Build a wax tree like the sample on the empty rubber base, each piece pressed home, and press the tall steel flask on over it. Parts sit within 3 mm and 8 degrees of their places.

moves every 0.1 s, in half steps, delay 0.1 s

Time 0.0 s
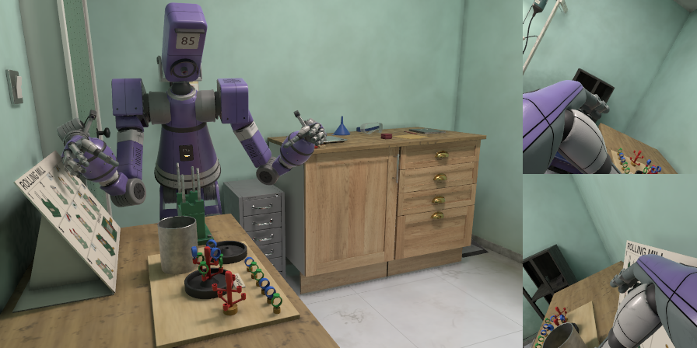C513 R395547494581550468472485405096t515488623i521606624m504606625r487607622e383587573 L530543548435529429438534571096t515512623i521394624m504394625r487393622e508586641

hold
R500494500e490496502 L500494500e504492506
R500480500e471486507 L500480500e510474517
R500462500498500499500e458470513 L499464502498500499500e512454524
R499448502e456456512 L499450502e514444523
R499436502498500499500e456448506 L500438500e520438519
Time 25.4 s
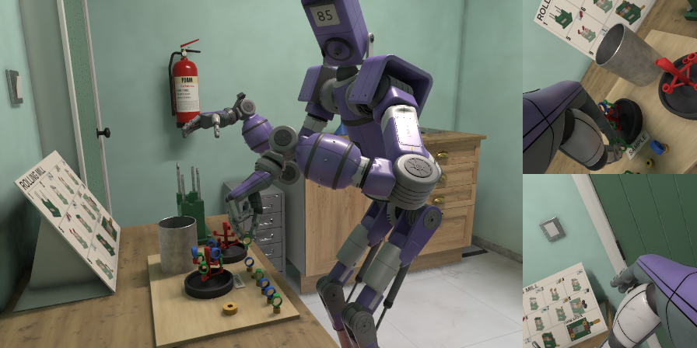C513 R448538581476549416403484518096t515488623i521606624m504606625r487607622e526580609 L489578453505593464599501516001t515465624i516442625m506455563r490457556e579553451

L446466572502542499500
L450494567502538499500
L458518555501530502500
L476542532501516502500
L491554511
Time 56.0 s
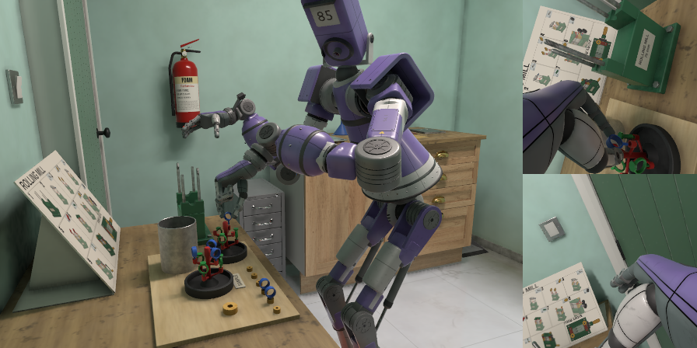C513 R448538581476549416403484518096t515488623i521606624m504606625r487607622e526580609 L478579484489588454597500477007t515468624i516437625m507455562r490458556e562543450

L500508500
L500508500
L500506500
L500504500
hold
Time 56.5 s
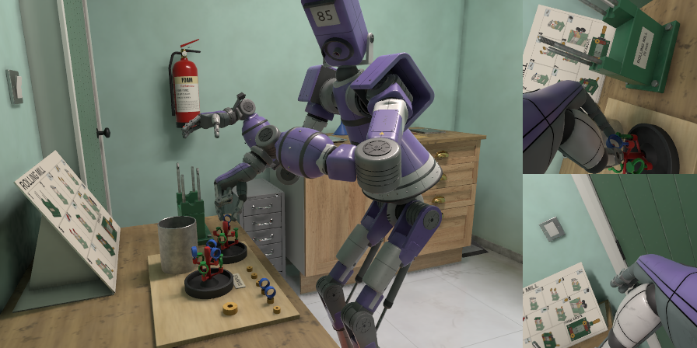C513 R448538581476549416403484518096t515488623i521606624m504606625r487607622e526580609 L477581484489588454597500477007t515468624i516437625m507455562r490458556e562544451

hold
hold
L500502500t500496499i500504499
Lt500499500i500501500
L500502500t500501500i500499500
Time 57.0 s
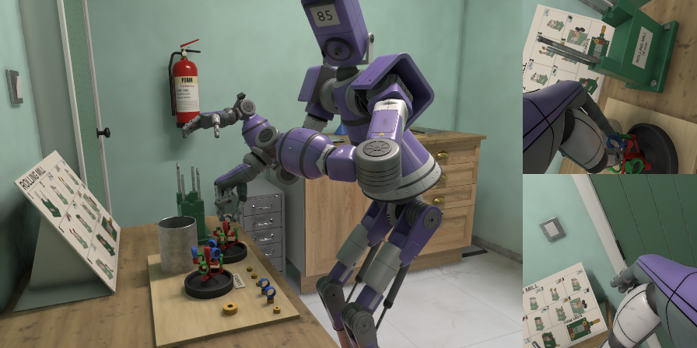C513 R448538581476549416403484518096t515488623i521606624m504606625r487607622e526580609 L477581484489588454597500477008t515469624i515437625m507455562r490458556e562544451

L499500498502500499500t500502500i500498500
L499496498508498497500t500502500i500498500
L498488497512498493500i500498500
L498480497522498489500t500502500i500499500m500501502r500501502
L496476495528498487500m500501506r500501505
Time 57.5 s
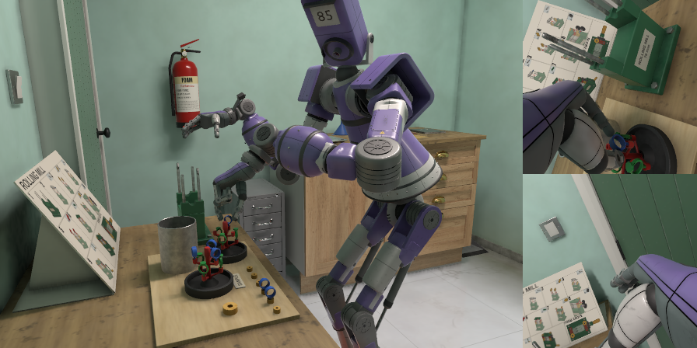C513 R448538581476549416403484518096t515488623i521606624m504606625r487607622e526580609 L477580484493591460597498477012t515471624i515434625m507455562r490458556e562543450

L490482497531498485500m500502507r500501505
L483488497533500484500r500501506
L479494498533498484500m500500502r500501505
L476498498532498486500m499500502r500501504
L479500498526498488500
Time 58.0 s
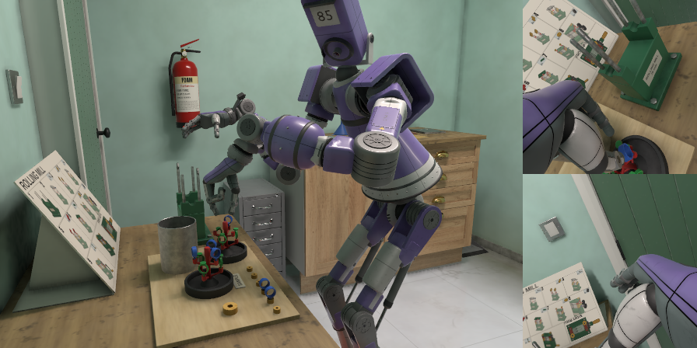C513 R448538581476549416403484518096t515488623i521606624m504606625r487607622e526580609 L474577484507599487597491478012t515473624i515434625m507457569r490460564e560540450

L483500497520498490500m500501503r500500501
L492502499512500493500m500500502r500500501
L496506498506500498500m500500502
L500510500m500499502
L500514500
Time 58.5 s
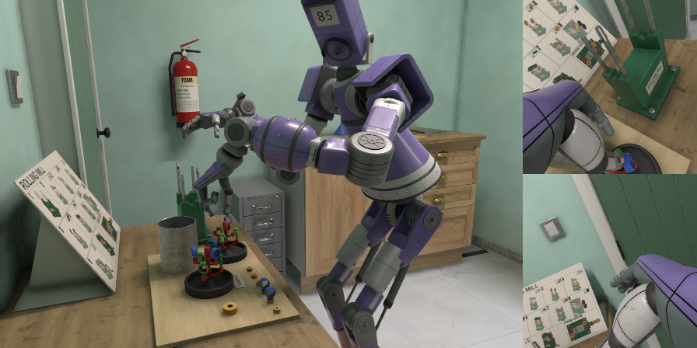C513 R448538581476549416403484518096t515488623i521606624m504606625r487607622e526580609 L471578484513599501596488477012t515473624i515434625m506458572r490460566e557540451

L500516500
L500520500
L503522500
Lt501499500
hold
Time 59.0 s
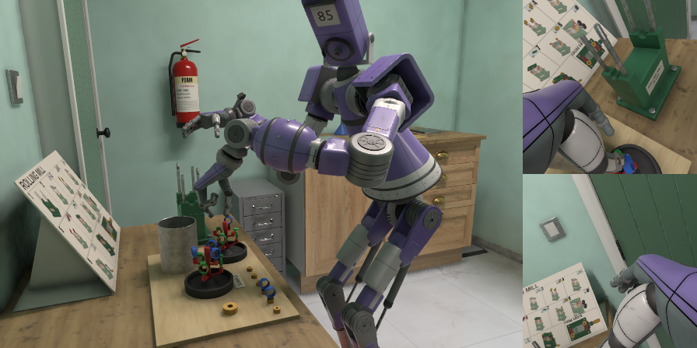C513 R448538581476549416403484518096t515488623i521606624m504606625r487607622e526580609 L471578485512599501597488477014t514474624i515434625m506457574r490460566e556541452

hold
L505498496t501502500i499496500
L509480489496496501500t502504501i500495500
L519476461489486505500t501505501
L536486434480476507500t500503500
L546498417476470508500e561476468
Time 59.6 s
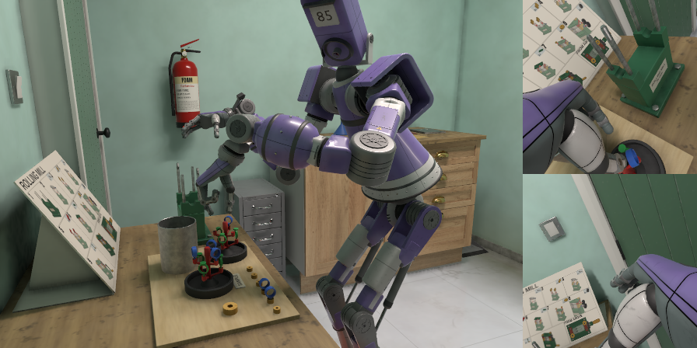C513 R448538581476549416403484518096t515488623i521606624m504606625r487607622e526580609 L473575481512599498597488481019t516477625i515429625m506457574r490460566e559539450

L546502414476468508500
L545506413475468506500
L545510415475470506500
L543518419479474505500
L541528423484480505500
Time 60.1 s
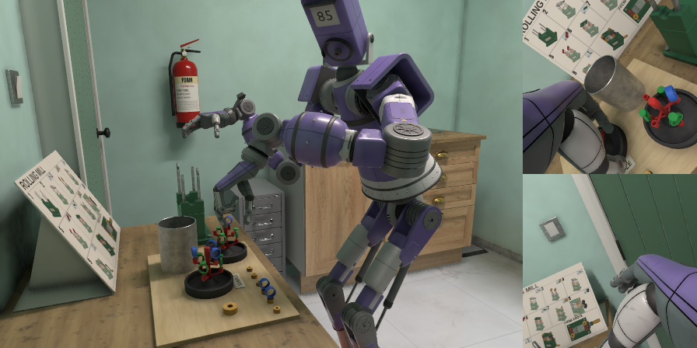C513 R448538581476549416403484518096t515488623i521606624m504606625r487607622e526580609 L485576458509597479599494511020t516478624i515429625m506457574r490460566e574534443

L535536430488486504500
L533542436491488501500
L532546439493490500500
L531546440493492500500
L526538451494494502500
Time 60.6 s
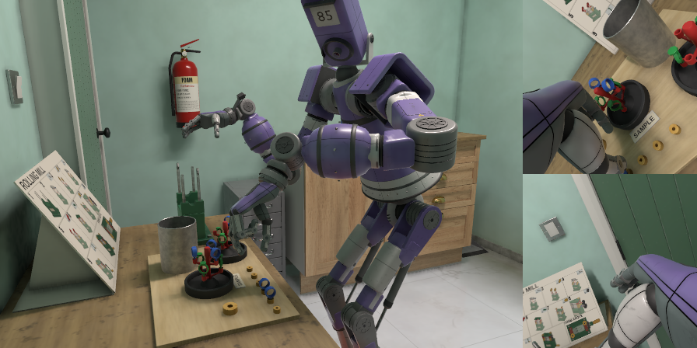C513 R448538581476549416403484518096t515488623i521606624m504606625r487607622e526580609 L494585440510595470597498525021t516478624i515429625m506457574r490460566e586531441

L518526467497496502500
L508514484498498501500
L502504493
hold
hold
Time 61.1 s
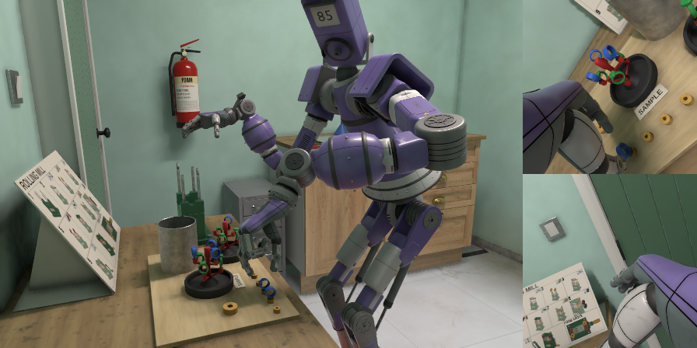C513 R448538581476549416403484518096t515488623i521606624m504606625r487607622e526580609 L498591432510594467596500528021t516478624i515429625m506457574r490460566e590530441

L503514498500498500500t500497500i500503500
L505528494t500494500i500505500
L504532492499498498500
L502522493t500495500i500505500
L502514496t500496500i500505500
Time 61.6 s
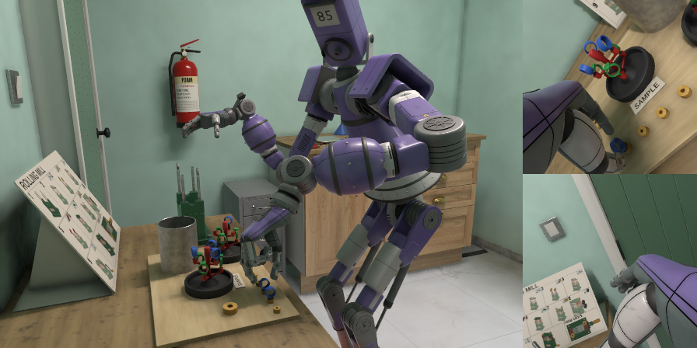C513 R448538581476549416403484518096t515488623i521606624m504606625r487607622e526580609 L499596430510594467596500530014t516474624i516433626m506457574r490460566e590532441

Lt499496500i500505500
Lt499496500i500506500
Lt500499499i500503499
Lt501495498i501506498m500500499r500500499
Lt501492498i501509497m500500497r500500497
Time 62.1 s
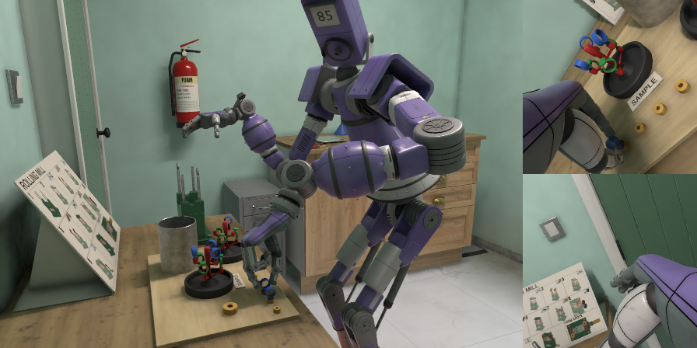C513 R448538581476549416403484518096t515488623i521606624m504606625r487607622e526580609 L499597430511594467595500530008t515471625i515437626m506457574r490460566e590533441

Lt501491498i501508498
Lm500500497r500500497
Lm500500497r500500497
Lm500500497
L500498500m500500497r500500497
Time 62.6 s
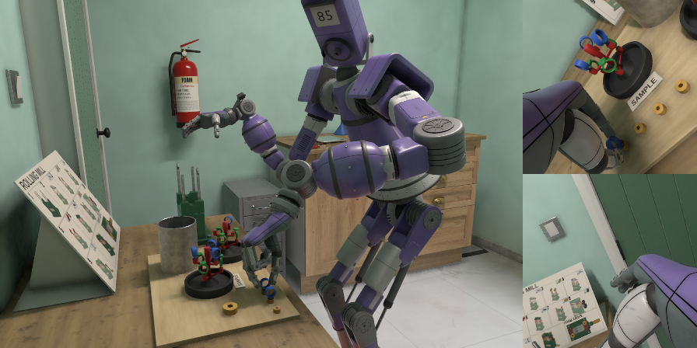C513 R448538581476549416403484518096t515488623i521606624m504606625r487607622e526580609 L499597430511594467595500530007t515470624i515439625m507457570r490460562e590533441

L500490500
L498480501m500500497r500499497
L498468507500498500500e499484496
L493458518500494500500e492486496
L481450541500486500500m500499497r500499498
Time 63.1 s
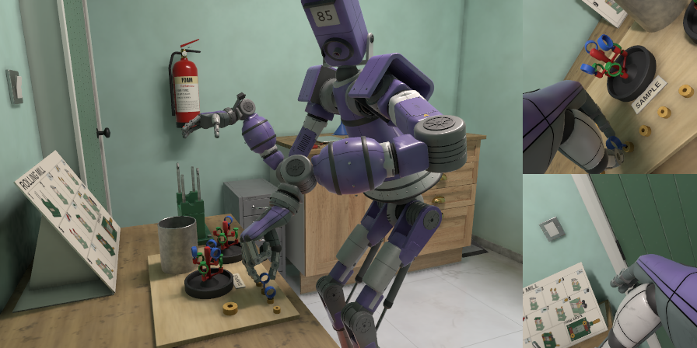C513 R448538581476549416403484518096t515488623i521606624m504606625r487607622e526580609 L499594431511594467595500530007t515470624i515439625m507456566r490459558e590531441

L470448564500480500500
L462444577500476500500
L463444582500474500500m500499499r500498499
L463446582500472500500
L461448585499472498500
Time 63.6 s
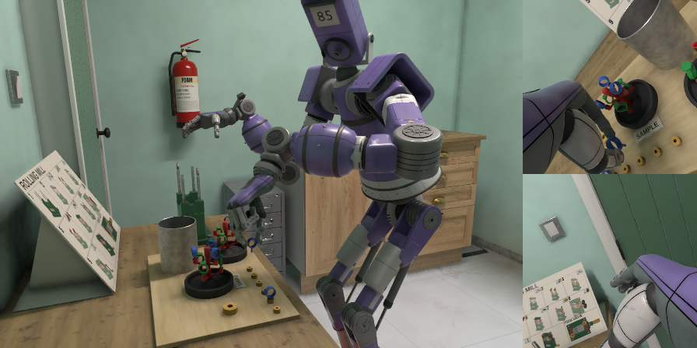C513 R448538581476549416403484518096t515488623i521606624m504606625r487607622e526580609 L492580447516594470589500546008t515470624i515438625m507455563r490458556e576536443

L458460588499470498500e388524550
L459478587499468498500e392518556
L468504575499470498500e414512552
L475526558500476500500e440496536
L486538532e470494517
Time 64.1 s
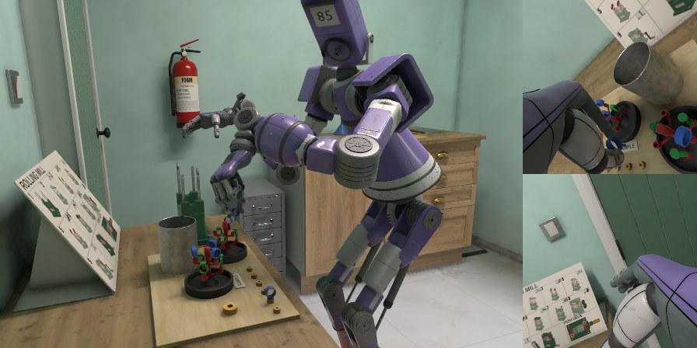C513 R448538581476549416403484518096t515488623i521606624m504606625r487607622e526580609 L482572469524594475573500569008t515470624i515438625m507455562r490456555e550542456

L495538511500496500500
L500526500
hold
hold
hold
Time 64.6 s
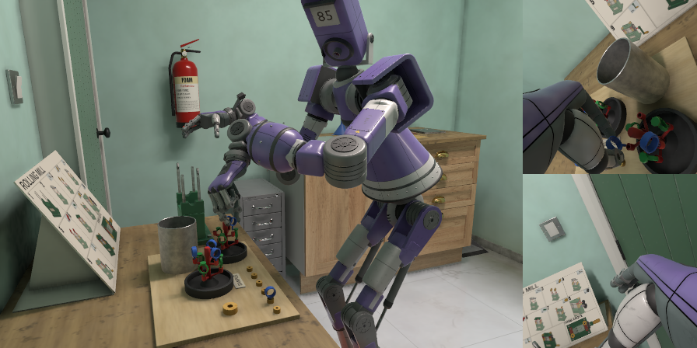C513 R448538581476549416403484518096t515488623i521606624m504606625r487607622e526580609 L480579473525594476568500573008t515470624i515438625m507455562r490456555e546543459

L502502499503500498500
L500504497505500496500
L499508498
L500508500502500499500
L500508500
L500506500
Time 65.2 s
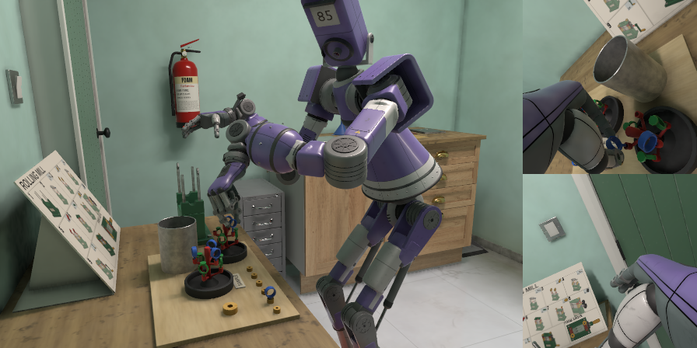C513 R448538581476549416403484518096t515488623i521606624m504606625r487607622e526580609 L480580473527594479568497573008t515470624i515438625m507455562r490456555e546543459

L500504500
L500502500
hold
hold
L500502500t501496499i501504499
Lt500499500i500501500
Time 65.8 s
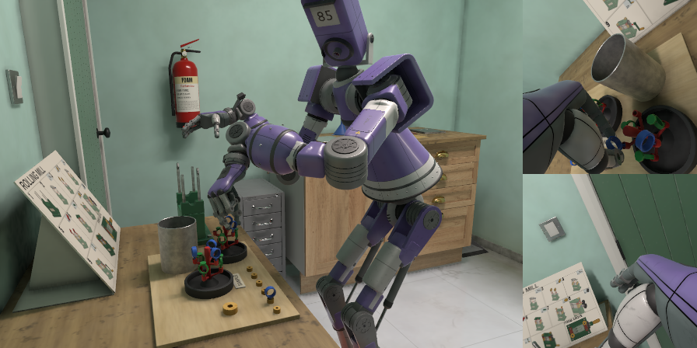C513 R448538581476549416403484518096t515488623i521606624m504606625r487607622e526580609 L480581473527594479568497573008t515470624i515438625m507455562r490456555e547543459

L500502500t500501500i500499500
L500500500t500502500i500498500
L502494499505500504500t500502500i500498500
L500484497513500508500t500502500i500498500
L500476493522498513500i500497500m500500502r500501502
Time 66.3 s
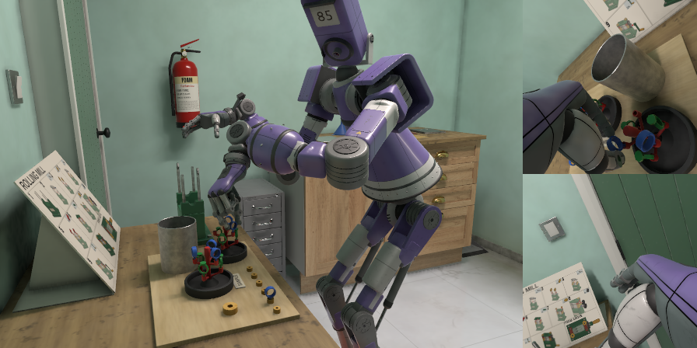C513 R448538581476549416403484518096t515488623i521606624m504606625r487607622e526581609 L480581473525595481568496573012t515472624i515436626m507455562r490456555e547543458

L499476488525498517500m500501505r500501505
L494484482529498519500m500501506r500501505
L490494475529498519500r500501505
L490498475523498515500r500501505
L491500481517498513500m499500502r500501504
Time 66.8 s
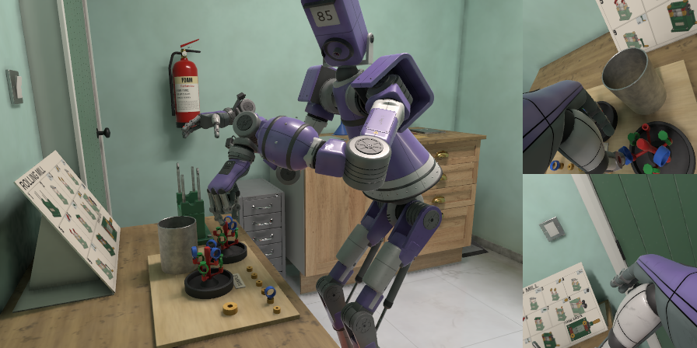C513 R448538581476549416403484518096t515488623i521606624m504606625r487607622e526580609 L478577469510599504568490572014t515473624i515433626m507456568r490458561e556543453

L495502489510498507500r500501504
L496506495505500504500m500500502r500501502
L499510498m500500502e505496496
L500514500m500500502
L500516500m500500502
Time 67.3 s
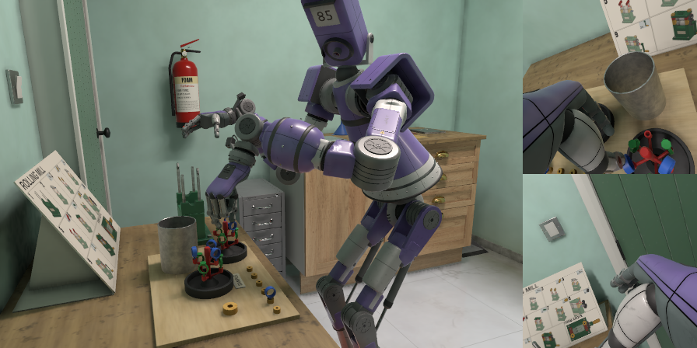C513 R448538581476549416403484518096t515488623i521606624m504606625r487607622e526580609 L477578468506599511569488572014t515474624i516433626m506456571r490459566e560543451

L501520502t499499500m500500502
Lm500500502
L503520500
Lm500500501
L503518500499500498500
Lt500499501
hold
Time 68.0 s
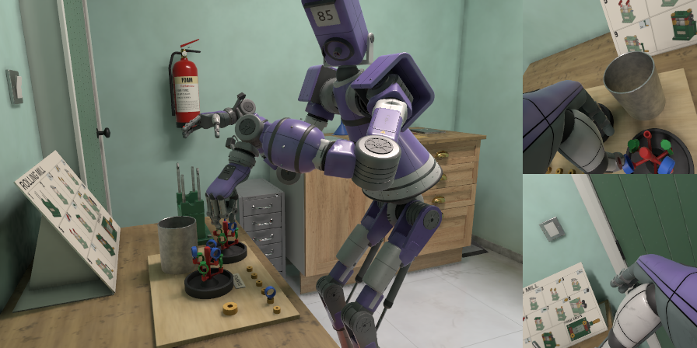C513 R448538581476549416403484518096t515488623i521606624m504606625r487607622e526580609 L477578468506599512568487572014t515474624i516433626m506456574r490459566e560543451

L502516499t500502501i499497500
L503498498497502500500t500505500i499495500
L507482490493506498500t500505500
L522478462482518496500t499505500
L537486436472532493500t500501500
L547498421466540490500
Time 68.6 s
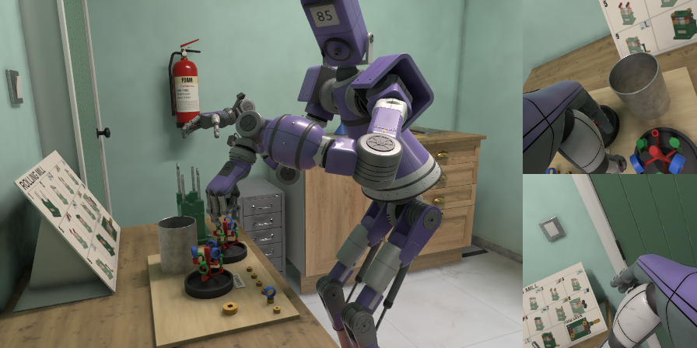C513 R448538581476549416403484518096t515488623i521606624m504606625r487607622e526580609 L479576464508599506572490568021t515478625i515428626m506456574r490459566e562540449

L548504416465542489500
L548514416467538489500
L545524420472534493500
L543536429481524494500
L537544436485516496500
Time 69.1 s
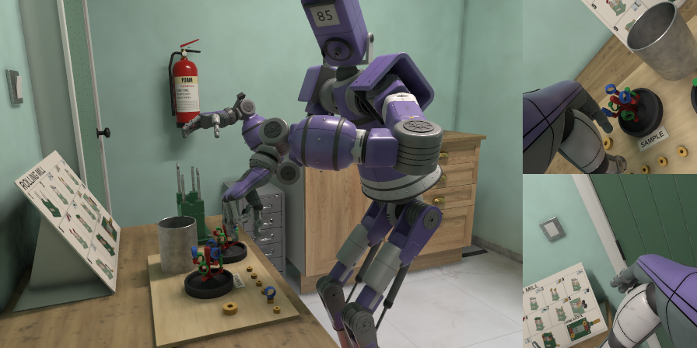C513 R448538581476549416403484518096t515488623i521606624m504606625r487607622e526580609 L491578441513595473591499541021t515478625i515428626m506456574r490459566e580532442

L534550441489512498500
L530552443490512497500
L526542454493508498500
L518530470496506498500
L508516484
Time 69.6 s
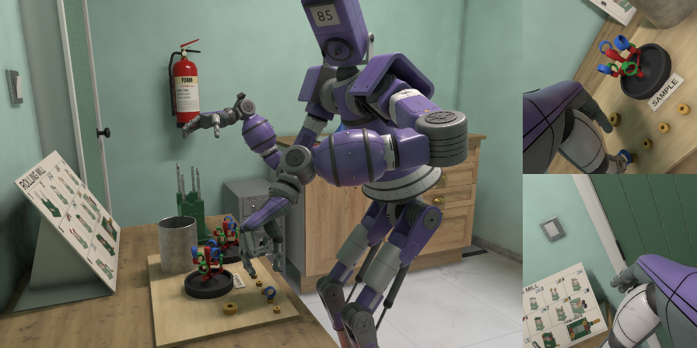C513 R448538581476549416403484518096t515488623i521606624m504606625r487607622e526580609 L500590426512592462595500530021t515478625i515428626m506456574r490459566e590529440

hold
hold
hold
hold
L502514496498498501500t500495500i500505500
L504528492500496503500t500493500i500507500
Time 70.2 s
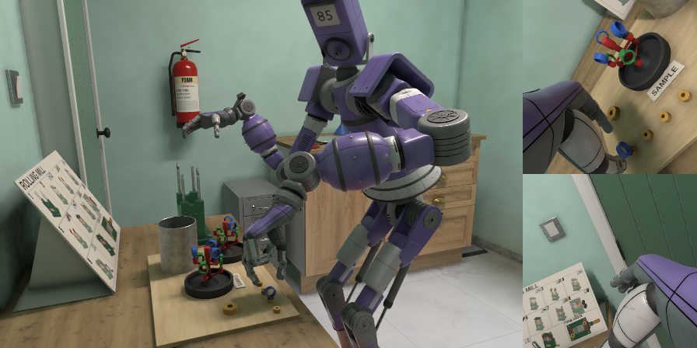C513 R448538581476549416403484518096t515488623i521606624m504606625r487607622e526580609 L501592424512591461596499528021t515478625i515428626m506456574r490460566e591528440

L506532491i500507500e496504501
L505522489500498500500t500494500i501507500
L502512493t500495500i501507500
Lt500495500i501507500
Lt500497499i500505499
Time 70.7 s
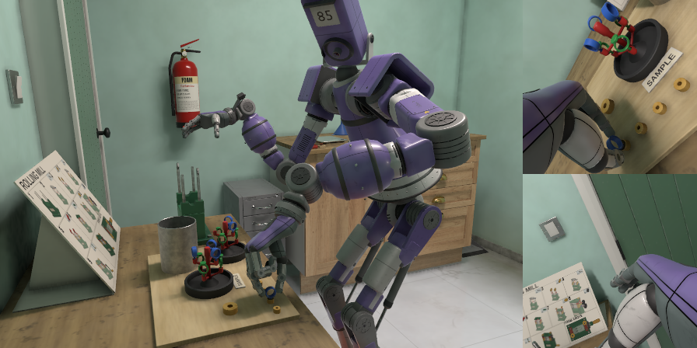C513 R448538581476549416403484518096t515488623i521606624m504606625r487607622e526580609 L502597421512591461595500530009t515470625i515437626m506456574r490459566e591529440

Lt501492497i501508497m500500498r500500498
Lt501489496i501509496m500500497r500500497
hold
Lt501489497i501510497m500500497r500500497
Lm500500497r500500497
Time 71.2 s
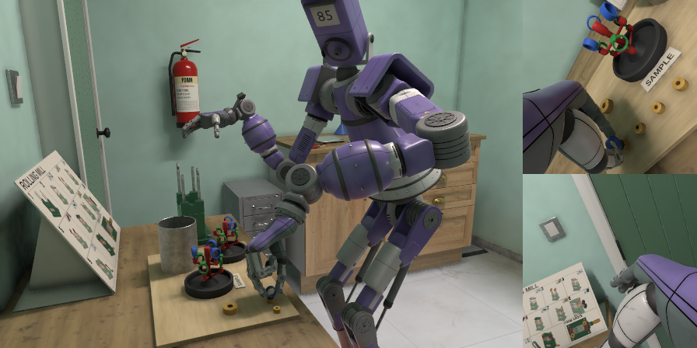C513 R448538581476549416403484518096t515488623i521606624m504606625r487607622e526580609 L502598422512591461595500530007t515470624i515439625m506456571r490459563e591529440

Lm500500497
Lm500500497r500500497
L500498500
L500492500m500500497r500499497
L498482501
L495468506500506500500m500500497r500499498
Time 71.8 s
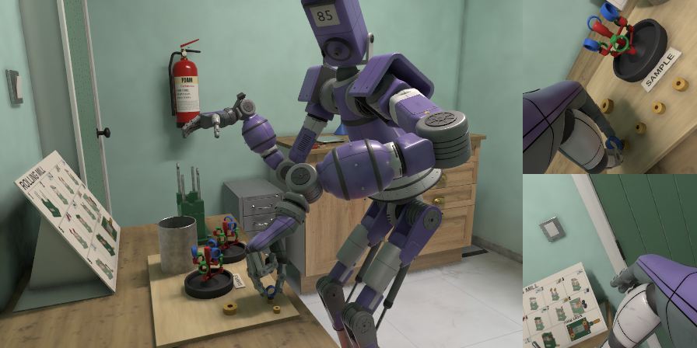C513 R448538581476549416403484518096t515488623i521606624m504606625r487607622e526580609 L502597422512591461595500530007t515470624i515439626m507456567r490459558e591529440

L490458517500514500500
L478456541500532500500m500499498r499499499
L466456565500550500500
L458456578500560500500
L456456582502564499500
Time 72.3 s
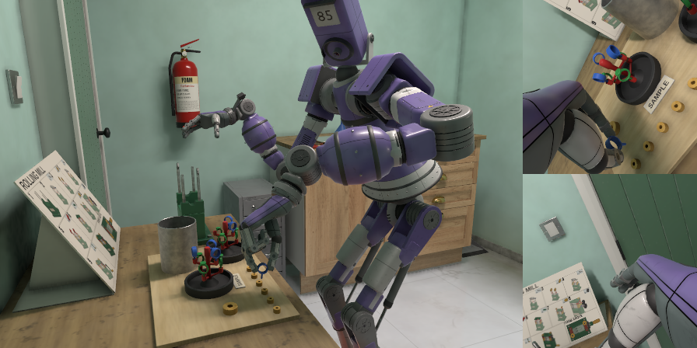C513 R448538581476549416403484518096t515488623i521606624m504606625r487607622e526580609 L497587429503591459600501509008t515470624i515439626m507455563r490458556e592526440

L455458580502564499500
L455456580501564502500
L456460579501564502500
L456462579500566500500
L457472573500566500500
